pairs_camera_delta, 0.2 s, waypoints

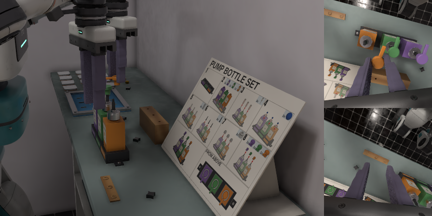R -149 -16 884, -1 94 33, -58 -28 77, 37. L -124 -86 1109, -2 94 33, -66 -26 70, 27. Base. Camera 509, 2 -94 -33

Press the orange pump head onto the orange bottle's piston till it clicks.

R: position x=+0 y=+0 z=+0 rotation rx=+0.1 ry=+0.0 rz=+0.0 | L: position x=-6 y=+15 z=-32 rotation rx=+0.1 ry=-4.7 rz=-1.7 grip=-11 | base forward=+0 left=+0 turn_left=+0.0
